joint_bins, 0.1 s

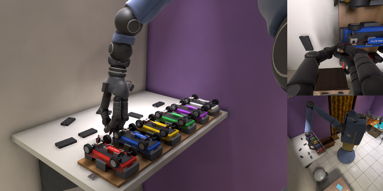R joints 4 128 -42 123 -29 20 -16, 441 -665 865, 13 16 -98, -68 73 3, 0, tips 0 -5 175, 15 13 179, -15 5 176. Torso joints 588. Base. Camera 356 108 1231, -4 -95 -31, -100 3 3

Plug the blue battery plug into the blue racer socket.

127 129 127 128 131 128 108 0 128 128 128 128 128 128 128 128 128 128 128 128 128
